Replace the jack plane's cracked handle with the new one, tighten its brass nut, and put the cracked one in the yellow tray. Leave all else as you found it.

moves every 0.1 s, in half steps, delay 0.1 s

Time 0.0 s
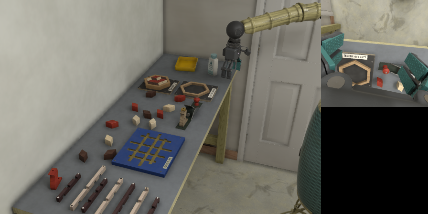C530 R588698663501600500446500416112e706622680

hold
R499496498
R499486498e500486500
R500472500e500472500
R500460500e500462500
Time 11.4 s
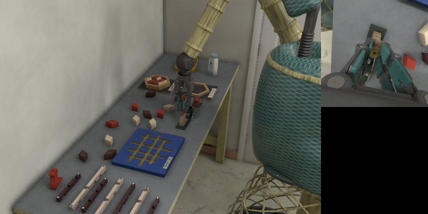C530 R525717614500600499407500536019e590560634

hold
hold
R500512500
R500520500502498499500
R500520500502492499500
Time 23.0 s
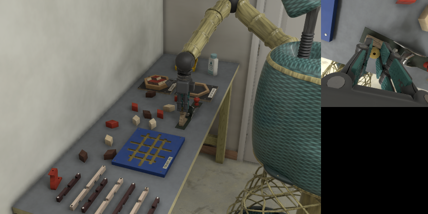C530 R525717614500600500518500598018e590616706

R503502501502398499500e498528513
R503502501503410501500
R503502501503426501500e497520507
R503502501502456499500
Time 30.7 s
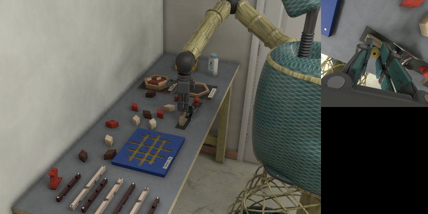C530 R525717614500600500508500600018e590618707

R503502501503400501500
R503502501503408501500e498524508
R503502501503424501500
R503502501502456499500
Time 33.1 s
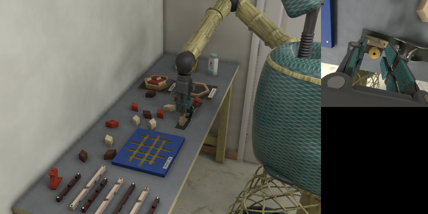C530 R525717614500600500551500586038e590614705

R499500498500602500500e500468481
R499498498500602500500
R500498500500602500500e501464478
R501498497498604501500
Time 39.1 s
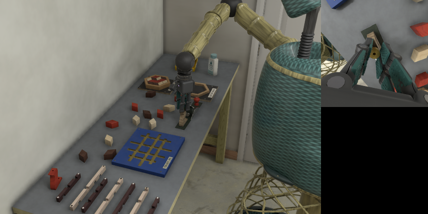C530 R525717614500600499453500588018e590622709

R501496502500456500500
R501494502502486499500
hold
hold
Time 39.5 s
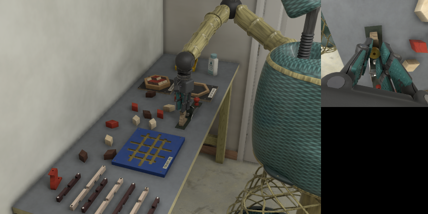C530 R525717614500600500430500572018e589625710

R500500500500500500500
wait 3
R500500500500500500500
hold
hold
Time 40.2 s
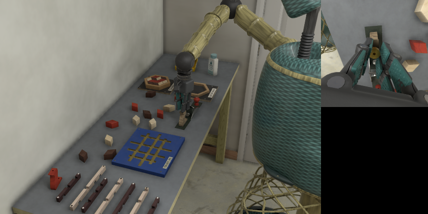C530 R525717614500600500430500571018e589625710

hold
R500500500500508500520
R502498499500534500500
R502496499500564500500e503480493
R502496499500586500500
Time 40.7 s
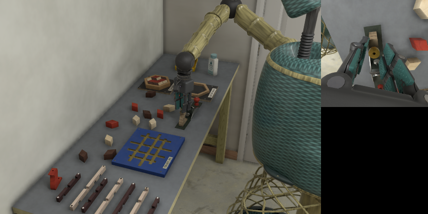C530 R525717614500600500438500578039e589623709

R502498499500598500500e501476490
R501500497498602501500
R499500498498602501500e502466485
R500500500499602498500e502468485
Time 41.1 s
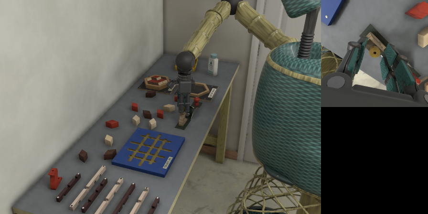C530 R525716614499600500504500600038e590618707

R500500500499602498500e500472484
R500500500500602500500
R501500497500602500500e501462478
R501500497498602501500
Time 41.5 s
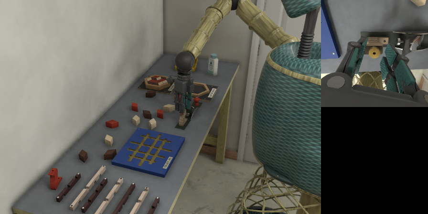C530 R525717614500600500573500568038e590610703

R500500500498602501500e503464477
R500498500500604500500
R499500498500606500500e499462470
R499498498500606500500
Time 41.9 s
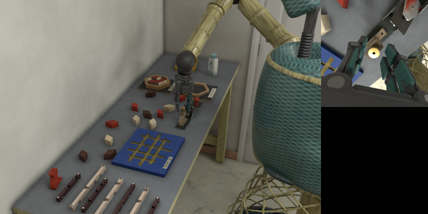C530 R525717614500600500600500496038e590601697

R500500500497606499500e502454464
R500498500497608499500e502452460
R500498500500608500500e501452455
R499500498500608500500
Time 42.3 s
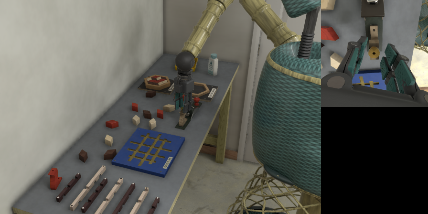C530 R525717614500600499565500424038e591592689

R501500497500608500500e501448443
R501498497500606500500
R500500500498606501500
R500500500498608501500e502448429
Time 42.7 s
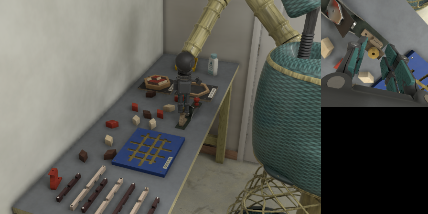C530 R525717614500600500489500401038e591580677

R502498499499608498500
R500498500499606498500e500454418
R499500498500606500500
R501500497500608500500e501460411
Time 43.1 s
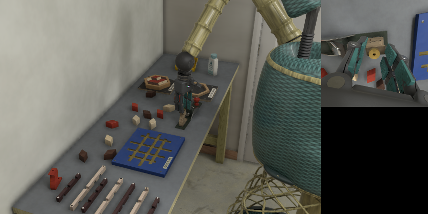C530 R525717614500600500420500440038e591569659

R500498500500608500500
R501500502500606500500
R500500500498606501500e498476415
R501500497498606501500
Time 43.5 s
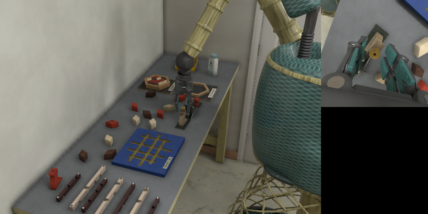C530 R525717614500600500404500528038e591560634

R500500500499606498500e498486418
R500500500499600498500
R499500498500586500500e498494434
R500500500500542500471
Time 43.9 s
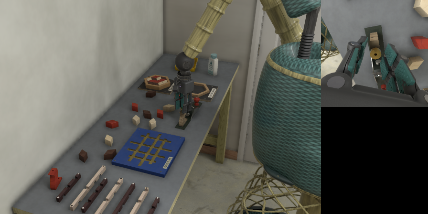C530 R525717614500600500452500588038e590557617

R501500502500478500500
R501500502500430500500
R501500497500404500500e503508575
R501500497500394500500
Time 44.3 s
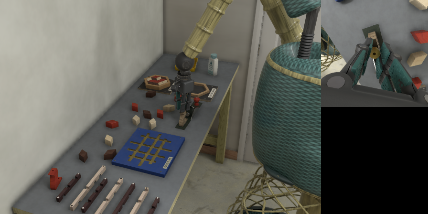C530 R525717614500600500441500581018e590558622

R501500497500390500500e502518594
R501500497500390500500
R501500497500390500500e502530601
R501500497500390500500
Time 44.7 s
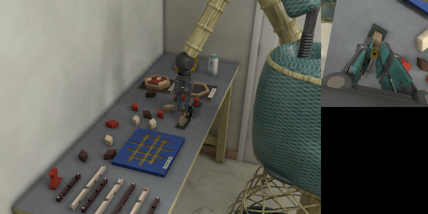C530 R525717614500600501401500513018e591561640

R501500497499390498500e501542604
R501500497499392498500
R501500497499392498500e501552599
R501500497500390500500
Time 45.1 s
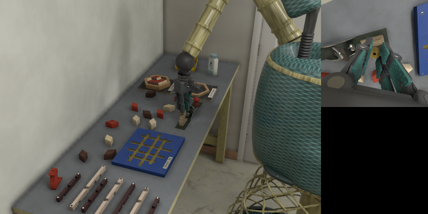C530 R525717614500600501423500436018e591569660

R499500498500390500500e499560589
R499500498499390498500
R500500500499392498500e499560573
R500500500500392500500
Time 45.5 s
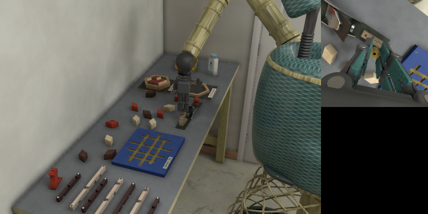C530 R525717614500600500495500400018e591581678

R500500500500392500500e498556559
R500500500500392500500
R500500500500392500500e497554546
R500500500501392502500e498554540
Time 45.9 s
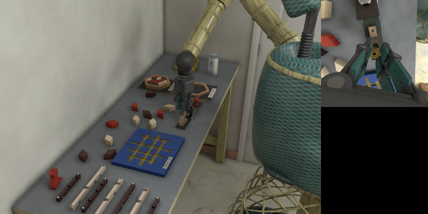C530 R525717614500600500570500429018e591593690

R500500500500392500500e498550536
R500502500500394500500e497544530
R500502500501396502500e497542527
R500502500503398501500e496542525
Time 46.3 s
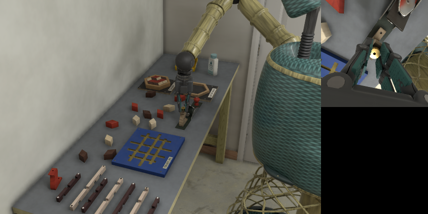C530 R525717614500600499600500502018e590603699

R500502500502398499500
R500502500500398500500e498536520
R500502500500398500500e499536522
R500502500501398502500e499536517
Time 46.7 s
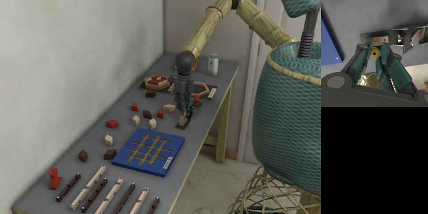C530 R525717614500600500562500579018e590614705

R500502500503398501500
R500502500502396499500e497532514
R500502500502396499500
R501500502500400500500e498532513
